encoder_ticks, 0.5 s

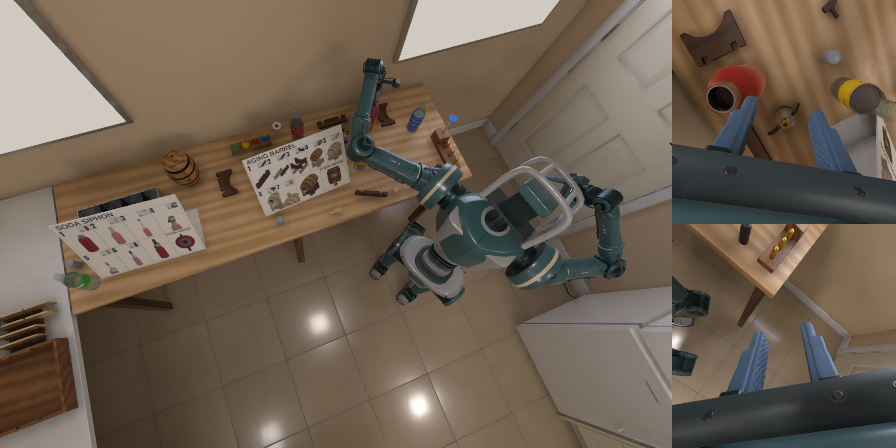R joints 76 43 -36 128 -79 89 -35, 351 -76 333, 21 64 -74, 81 31 49, 34. L joints 64 123 -58 87 -65 99 -93, 183 633 258, 11 -15 -98, -90 -44 -4, 52. Torso joints 353. Base. Camera -608 211 1380, 26 15 -95, 69 -72 7
2907,2539,1637,3506,1149,3060,1647,34,2777,3447,1386,3041,1304,3170,990,52,353,0,0,2048

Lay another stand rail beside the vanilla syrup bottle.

3105,2210,1404,3394,937,3104,1602,34,2691,3299,1337,2762,1215,3088,1116,52,354,0,0,2048
